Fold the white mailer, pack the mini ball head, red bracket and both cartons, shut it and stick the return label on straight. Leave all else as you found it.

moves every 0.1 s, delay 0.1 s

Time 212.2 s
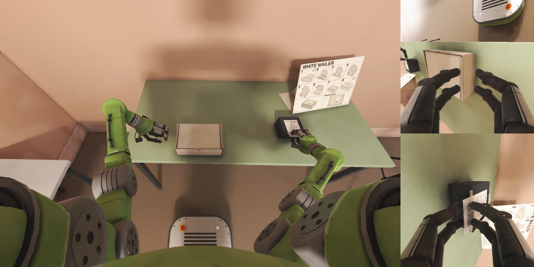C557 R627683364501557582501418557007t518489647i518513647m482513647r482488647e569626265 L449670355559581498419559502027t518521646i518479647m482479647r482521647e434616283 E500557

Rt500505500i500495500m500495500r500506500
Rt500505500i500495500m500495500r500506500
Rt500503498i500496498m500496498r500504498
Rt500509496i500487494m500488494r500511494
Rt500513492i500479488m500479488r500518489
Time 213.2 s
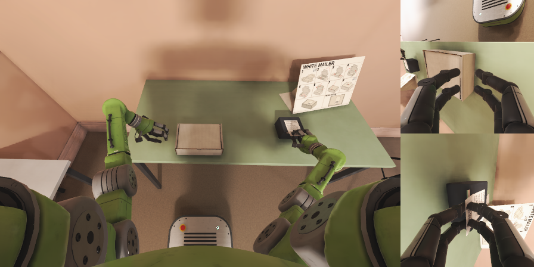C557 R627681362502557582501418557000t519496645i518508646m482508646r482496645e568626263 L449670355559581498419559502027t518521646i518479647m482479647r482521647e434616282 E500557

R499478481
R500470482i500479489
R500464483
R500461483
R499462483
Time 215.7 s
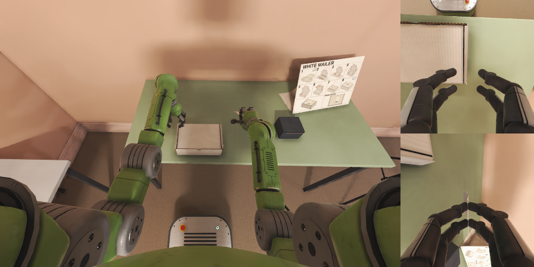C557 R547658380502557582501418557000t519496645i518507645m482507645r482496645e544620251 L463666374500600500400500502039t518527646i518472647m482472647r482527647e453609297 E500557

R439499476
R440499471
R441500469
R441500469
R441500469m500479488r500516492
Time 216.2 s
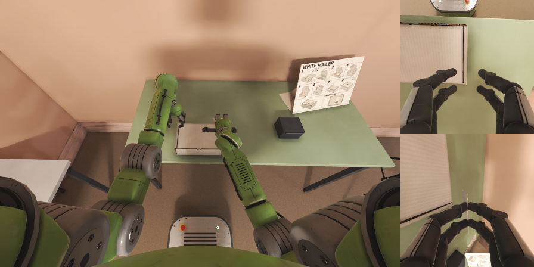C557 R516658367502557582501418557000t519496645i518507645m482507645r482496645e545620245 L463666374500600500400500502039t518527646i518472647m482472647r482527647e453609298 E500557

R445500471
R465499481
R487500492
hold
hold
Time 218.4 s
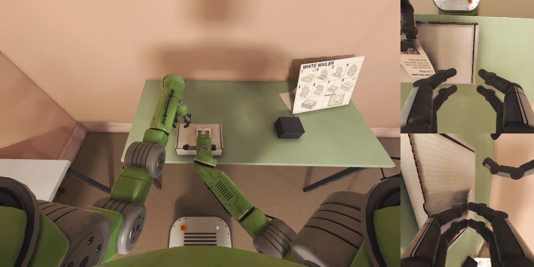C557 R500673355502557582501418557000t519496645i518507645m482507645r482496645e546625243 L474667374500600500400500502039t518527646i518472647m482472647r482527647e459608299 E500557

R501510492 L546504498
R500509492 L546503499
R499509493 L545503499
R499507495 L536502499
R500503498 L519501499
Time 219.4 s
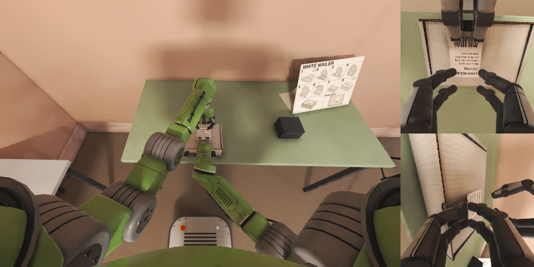C557 R501679352502557582501418557000t519496645i518507645m482507645r482496645e547626242 L501670374500600500400500502039t518527646i518472647m482472647r482527647e470604303 E500557

L502520492
L502524491
L502520493
L501517495
L500512497
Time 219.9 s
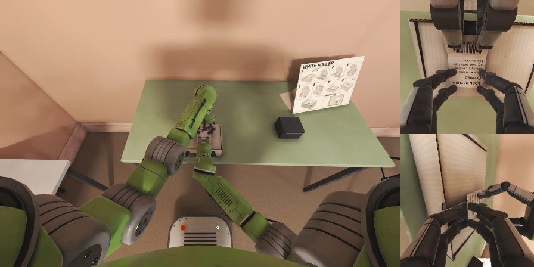C557 R500679352502557582501418557000t519496645i518507645m482507645r482496645e547626242 L501679371500600500400500502039t518527646i518472647m482472647r482527647e470609300 E500557

L499509498
hold
hold
R500497501t500509495i500484492m500483491r500511495
R500494503t500503499i500494498m500494498r500504499 Lt500501501i500499501
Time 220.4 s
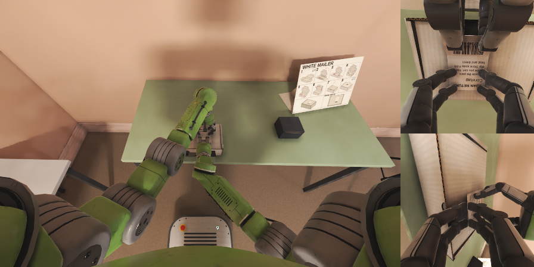C557 R501679353502557582501418557000t519496645i518507645m482507645r482496645e547627243 L502680372500600501400500502039t518527646i518473646m482473646r482528646e470609301 E500557

R499491505t500499500i500501500m500501500r500499500 Lr500500501
R499490506t500499500i500501500m500501500r500499500
R499490506t500498499i500502499m500502499r500498499 Lm500499501
R500491506t500499499i500503500m500502500r500499499 Lt501501501i500498501
R500493504t500496499i500506500m500506500r500495499
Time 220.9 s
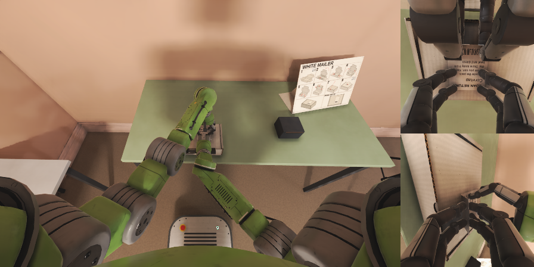C557 R500675355502557582501418557002t519490647i518509645m482508645r482491647e546626244 L502680372500600501400500502039t518527647i518473646m482473646r482528646e470609301 E500557

R499495501t500490499i500512501m500512501r500489499
Rt500483499i500517501m500517501r500482499 Li500498501
Rt500478498i500518501m500518501r500478498
Rt500481498i500511500m500512500r500480498 Lt500502500m500498501
R500500500t500486499i500506500r500485499 L498508497
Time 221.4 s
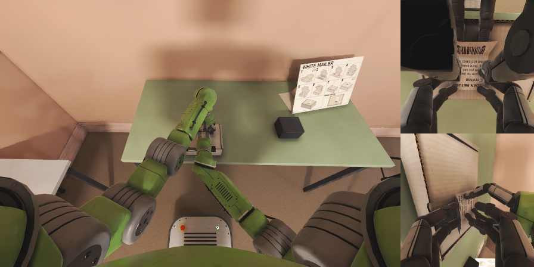C557 R500674356502557582501418557042t519469646i518527647m482527647r482470646e545626245 L502680372500600501400500502039t519528647i518472647m482473646r482528646e470609301 E500557

Rt500494500i500497500m500497500r500495500
Rt500508501i500488498m500487498r500511500 Lt499501500
Rt500517499i500479494m500479494r500522497 Lr500501501
R500501499t500520497i500477492m500477492r500526495 Lt499500500
Rt500500502i500511502m500511502r500498502 Lt500499499m500497501
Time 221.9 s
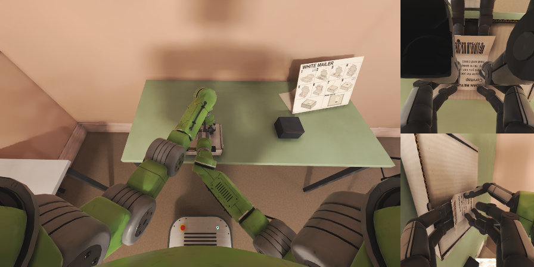C557 R501674356501557582501418557019t519477644i518512642m482512642r482477645e546626244 L502680372500600501400500502041t518529647i518472647m482473646r482527646e470610301 E500557

R500497498t500493503m500519505r500491502
R500495492t500491503r500487502
R499495487r500490501
R499493484
R500491479r500500499
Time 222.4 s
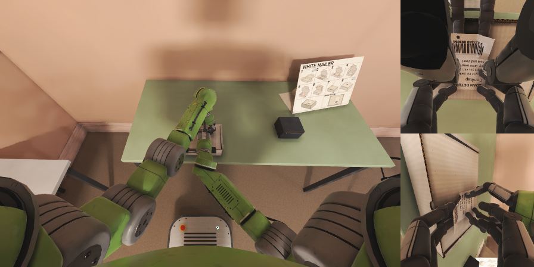C557 R500673353501557582501418557044t519470647i518530647m482530647r482465648e548625241 L502680371501600501400500502040t518528646i518472647m482472646r482527646e470610300 E500557

R500489473r500503498 Lr500503502
R500488470r500505497
R500493479r500503498
R500497493
Rr500501500 Lr500504501
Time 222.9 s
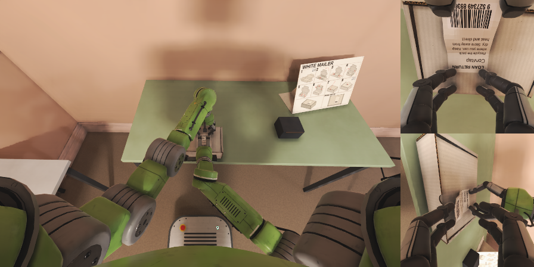C557 R500668342501557582501418557044t519470647i518530647m482530647r482468646e553623237 L502680372501600502400501502040t518528646i518472647m482472647r482526646e470610301 E500557

Lr500505501
Lm500499500
Lm500499501
R499500500 Lr500506502
R499501501
Lm500499501
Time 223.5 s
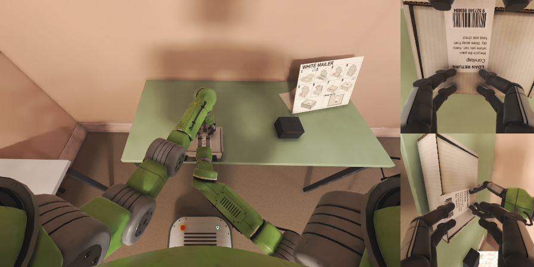C557 R500668342502557582501418557044t519470647i518530647m482530647r482469646e553623237 L502680372501600501400501502040t518528646i518472647m482472647r482527646e470610301 E500557

R499500500
Rr500501500 Lr500506502
hold
R500502498t500506500i500494500m500494500r500505500 Lr500507502
R500505493500501500500t500512500i500488500m500488500r500510500 L497507498
R501506488500502500500t500513500i500488500m500488500r500511501e506506497 L497506498e500500502
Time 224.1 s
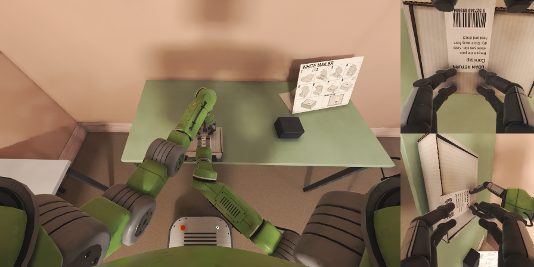C557 R500669342502557582501418557039t518473647i518528647m482528647r482471646e554623237 L502680372501600502400501502040t518528646i518472647m482472647r482527646e470610301 E500557

R501506487500503500500t500506500i500493500m500493500r500511501
R501508489t500505500i500494500m500494500r500505500 L497505497r500508502
R500510491500502500500t500502499i500498499m500498499r500502499
R500514494t500507498i500492497m500492497r500507497 L498504498
R500516498t500501500i500498500m500499500r500502500 Li500499500
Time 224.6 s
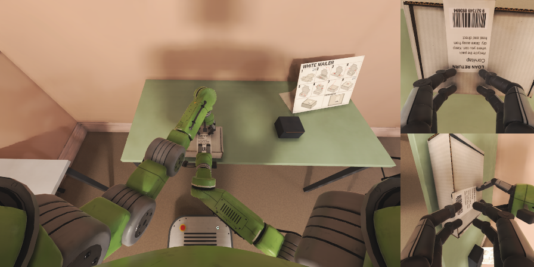C557 R501674336505557582504418557015t518485646i518516646m482516646r482483646e556625236 L502679371501600501400500502040t518528646i518472647m482472647r482527647e470609301 E500557

R500517501i500500501m500500501 Lr500508501
R500517503
R499515504
R499512505
R499507505 Li500500499m500499500
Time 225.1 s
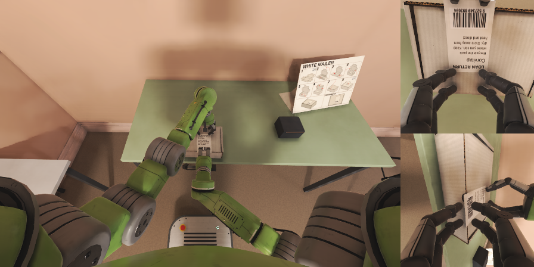C557 R501681337505557582504418557014t519485647i518515647m482516647r482484647e554627237 L502679371500600501400500502040t518528646i518472647m482472647r482529647e470609301 E500557

Li500501500
R500500500
Lr500505501
Lr500504502
hold
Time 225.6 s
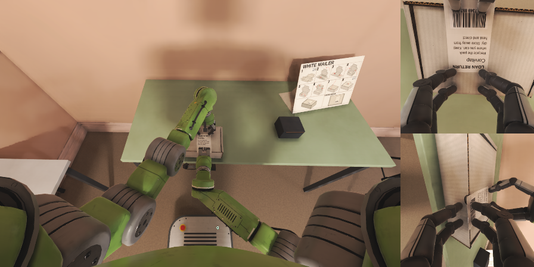C557 R501683338505557582504418557014t519485647i518516647m482516647r482484647e553627237 L502679371500600501400500502040t518528646i518472647m482472647r482529647e470609301 E500557

hold
Lr500504502
R499499499
Lr500503502
Lr500503501
Lm500501500
hold
R500499502
R500498504
R500497505 Li500499500r500502501
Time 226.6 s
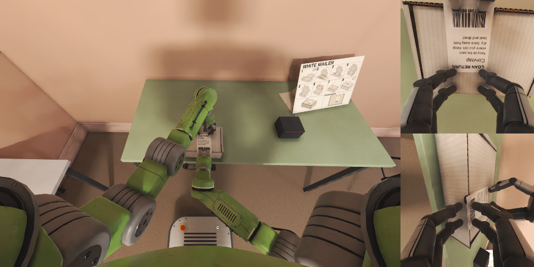C557 R501682339505557582504418557014t519485647i518516647m482516647r482484647e553627238 L502679371500600501400500502039t518528646i518473647m482472647r482529647e470609301 E500557

R499496503
R499495502
R499494502
R499493502r500503499
R499492502r500504499 Lr500501501
